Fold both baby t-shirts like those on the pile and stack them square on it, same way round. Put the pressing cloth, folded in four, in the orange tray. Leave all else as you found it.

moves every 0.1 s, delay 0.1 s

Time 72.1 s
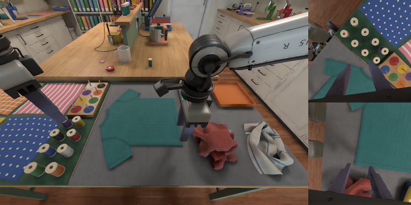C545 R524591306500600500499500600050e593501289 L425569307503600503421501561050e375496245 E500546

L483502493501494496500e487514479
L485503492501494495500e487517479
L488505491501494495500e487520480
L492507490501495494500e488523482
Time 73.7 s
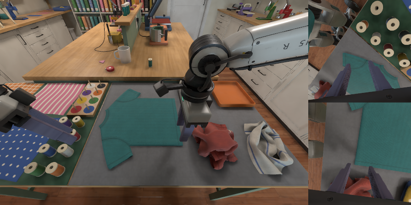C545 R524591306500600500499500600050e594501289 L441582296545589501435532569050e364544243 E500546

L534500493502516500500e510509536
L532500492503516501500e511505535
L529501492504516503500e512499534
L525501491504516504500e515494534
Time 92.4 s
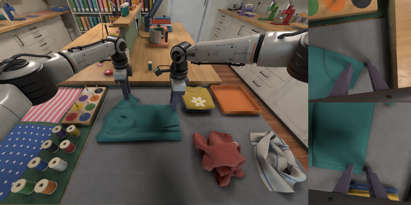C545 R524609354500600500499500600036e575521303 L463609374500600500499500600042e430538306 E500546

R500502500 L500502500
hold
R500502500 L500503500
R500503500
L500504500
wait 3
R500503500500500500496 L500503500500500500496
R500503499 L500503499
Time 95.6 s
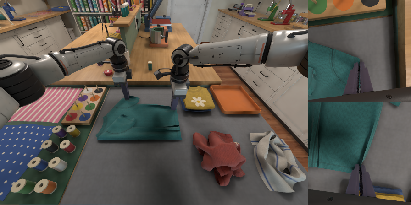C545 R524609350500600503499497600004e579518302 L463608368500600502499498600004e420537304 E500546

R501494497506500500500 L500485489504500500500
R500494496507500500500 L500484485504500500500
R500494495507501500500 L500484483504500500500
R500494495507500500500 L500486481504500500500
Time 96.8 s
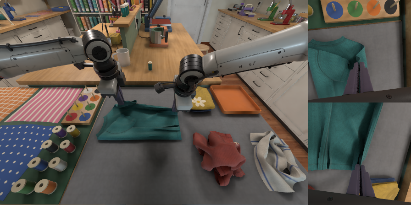C545 R524603342500594535499465594003e587506295 L463594342500598521499479598004e396529292 E500546

R500500493507500500500 L500501474504500500500
R500500493507500500500 L500502475504500500500
R501502493507500500500 L501504476503500500500
R501502494507500500500 L501506477503500500500
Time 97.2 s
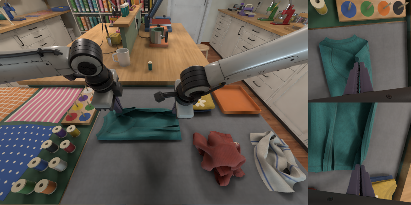C545 R524603339499589545499455589003e587503294 L463594331500596528499472596004e391529289 E500546

R500503494507500500500 L500508479504500500500
R500503494508500500500 L499510481504500500500
R500504495508500500500e492501503 L500512482503500501500
R500505496507500500500 L500512484503500501500
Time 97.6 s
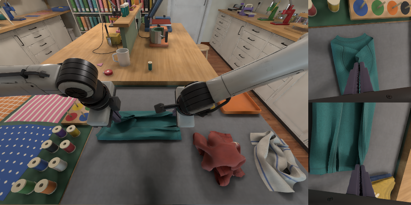C545 R524604336499584555499445584003e585504295 L463598322500594534499466594004e389531287 E500546

R500505497506500500500 L500512488504500500500
R500505497505500500500 L500512491503500500500
R500503499505500500500 L500510493502501500500
R500503499504500500500 L500508495502501500500e501501500
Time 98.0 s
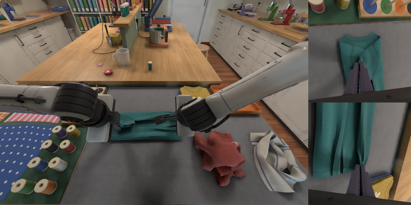C545 R524606335499579562499438579003e583506297 L463603317499592539499461592004e389534287 E500546

L500505498501500500500
hold
hold
hold
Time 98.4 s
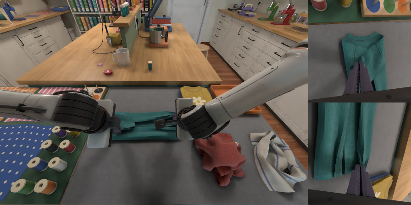C545 R524606335499577564499436577003e583507297 L463604316499592540499460592004e389534287 E500546

R500499500500500500510 L500499499500500500506
R500498499500501500516 L500498499501500500515
R500497498 L500498499
R500497498500500500525 L500498499500500500524
R500498498 L500498498
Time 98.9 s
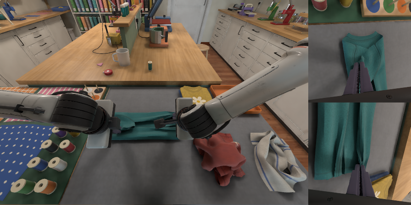C545 R524605334500577564500436577007e583506297 L463604315500591541499459591010e389533287 E500546

R500498499 L500498499
R500499499
hold
R500500500 L500500500
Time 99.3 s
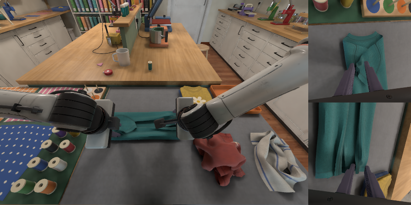C545 R524604334499577564499436577028e583506296 L463603315500591540499460591028e389533287 E500546

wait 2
R500500496499500500500 L499500496499500500500
R500500492496500500500 L499500492497500500500
R500499488494500500500 L499500489495499500500
R500499486492500499503 L500499487494500500500
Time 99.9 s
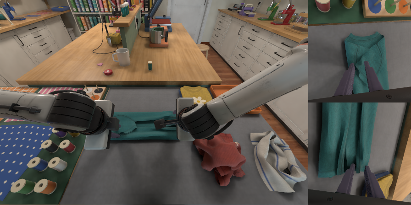C545 R524604332499579561499439579028e584505296 L463603313499593538499462593028e388533287 E500546

R500499485492500499503e502491496 L500499487493500499500
R500498486492500500500e503490494 L500499488492500499500
R501497487492499500500 L500499491492500500500
R501497489492498499504 L501498493493500500503
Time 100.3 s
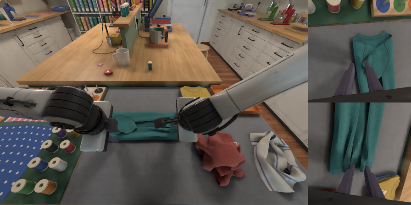C545 R524604325500586551499449586028e585501293 L463603307500596527499473596028e388532286 E500546

R501495490493496498500 L503497495494501500500
R500494491495494497505 L503496497494503501504
R501493491495494497500 L504494499495505501500
R501492492495494497500 L504492500495505501500
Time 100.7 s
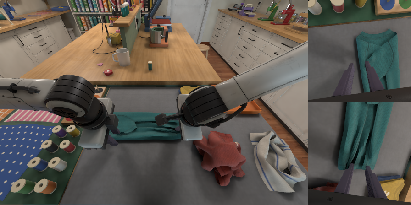C545 R524601321500590543491457590033e587498290 L464601305500598518502482598032e389531287 E500546

R501491493495493497500 L504491500495505501500
R501490493495493497503 L504489502495505500503
R502490494496494498500e504492493 L505487504495506500500
R501489495496494498500 L506488504496505501500
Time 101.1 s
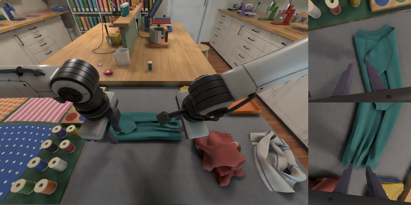C545 R525597318500593536480465592036e590495287 L466596306501599511510489599035e391529289 E500546

R501491496496495498500 L505490504497504501500
R501493497497496498500 L504492504497503500500
hold
hold
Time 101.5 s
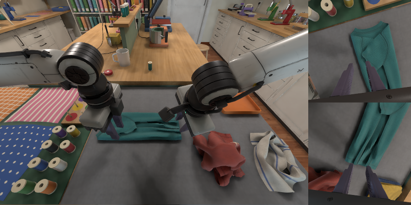C545 R525594316500595531473470591036e591494286 L468593308500600505516495599035e394528291 E500546

L500500500
hold
L500500501500501500500
R500500499499498499500 L502500504500503500500
R500500499499495499500 L505500509500505500500
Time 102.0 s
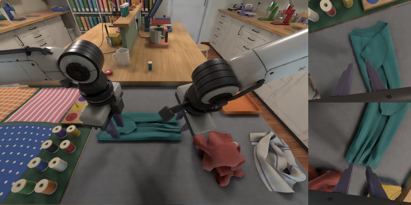C545 R525594316500595531473470591036e591494286 L468593308500600505517495598035e394528291 E500546

R500500498499493498500 L508500513500508501500
R501500497499491497500 L511500516499510501500
R500500497499489497500 L513500519499513500500
R500501497499487497500 L515500520500514500503
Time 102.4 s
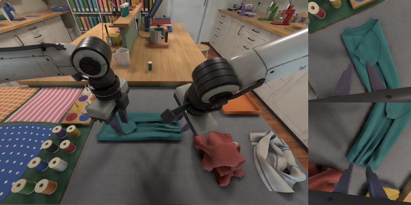C545 R525594315500595530461473588036e592495286 L472593314500600504530496595035e400528295 E500546

R500501497499486496500 L517500520500514500500
R500500497499487496500 L518500519499515500500e520498510
R500500497498487497500 L518500518499515500500
R500501497498487497500 L519499517500515500500
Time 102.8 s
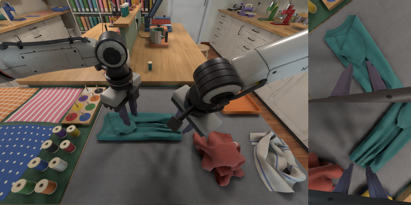C545 R525594314499596528442477578036e593496286 L479593323501600502551498586038e409528299 E500546

R500501497498487496500e499499500 L519500516500515500500
R500501497499487496503 L519500514500514500500
R500501498499487496500 L519500513500514500500
R500501498498487497500 L520500512500515500500
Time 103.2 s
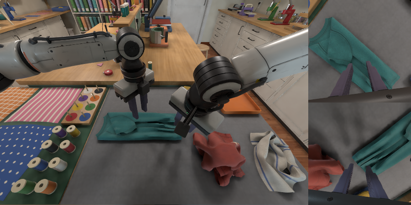C545 R525594312499597526426482565036e593496286 L488592329500600501568499573038e418529303 E500546

R500501499498487497500 L519500510500515500500
R500501499499486496500 L519500508500515500500
R500501499499486496500 L520501507500515500500
R500501499499487496500 L522502507500514500500
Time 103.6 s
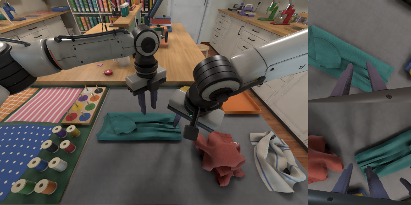C545 R525595312500597523413488549039e593497287 L496592334500600500583500555038e428529305 E500546

R501502499499487497500 L523504506500514500500
R500503499499487497500e500501501 L524505505501515500500
R500504500499487497500 L525506504501515500500
R500504500499487497500 L525507503501515500500e525501500
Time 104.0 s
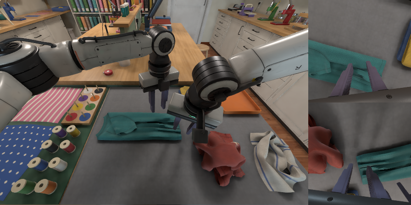C545 R525596311500598522405493531039e593498288 L507594336500600500594500535038e439531306 E500546

R500506500498487497500 L526508502500515500500e527502499
R500506500499487498500 L527508501500514499500e526502498
R500506500499488498500 L525508500500513499500e523503497
R500505499499489498500 L521506500501511500500e521504497
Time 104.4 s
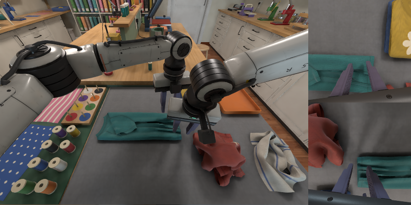C545 R525598311500598520401497511039e593500289 L518597337500600500599500513038e451531305 E500546

R500504500499492498500 L517505499501509500500
R500504500500494499500 L513504499500506500500
R500502500500497499500 L507502499500503499500
hold
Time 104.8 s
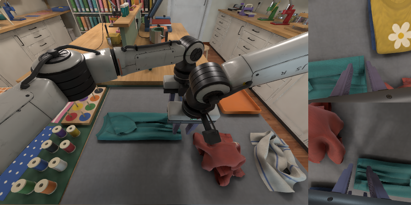C545 R525600311500598519400500499039e592501290 L525600336499600500600501501038e457533304 E500546

hold
hold
R500505499 L500506501
R499510499 L500511501
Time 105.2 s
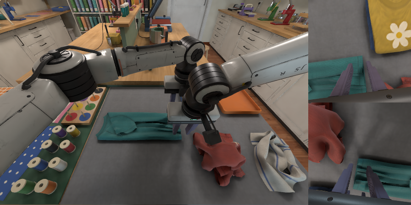C545 R525600311500598519400500499039e592501290 L525600336500600500600500501038e457534304 E500546

R498512499 L500513502
R498511499 L500513502
R498511499500499501500 L499512501
R499511499e496502503 L499511501
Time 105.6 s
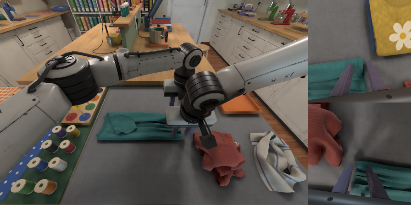C545 R525605311500598519400500499039e591504292 L525606337500600500600500501038e457537304 E500546

R500506499e496499501 L500507501
Re498500500
R500500500 L500500500
hold
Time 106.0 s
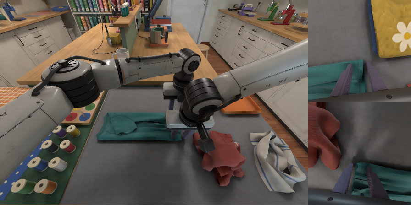C545 R524607311499598519400500499039e590504293 L525608337500600500600500501038e457538304 E500546

hold
hold
R500501500 L500502500
R500502500
R500503500
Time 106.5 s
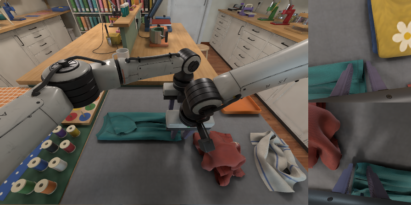C545 R524608311499598519400500499039e590504293 L525608337500600500600500501038e457538304 E500546

R500503501 L500501500
R500503501 L500502500
R500503501
R500503500 L500502501
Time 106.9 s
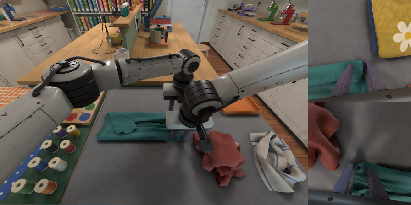C545 R524609311499598519400499499038e589505293 L525609337500600500600500501038e457538305 E500546

L500503501
R500503501
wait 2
L500503500
L500503500500500500500
R500503501500500499496 L500503500500500500496
R499503501 L499503500
